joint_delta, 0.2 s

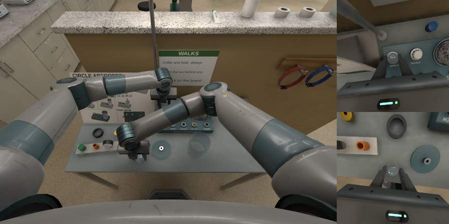R joints 65 -6 -110 100 -118 79 -66, 351 147 22, 0 0 -100, -1 -100 0, 47. L joints 66 17 -88 88 -121 82 -107, 629 25 78, 14 0 -99, 0 -100 0, 38. Torso joints 836. Base. Head 0 55. Camera 129 1 749, 57 0 -82, 0 -100 0

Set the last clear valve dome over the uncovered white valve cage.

R498500498498497498500500 L500500500500499499500498 B500500500
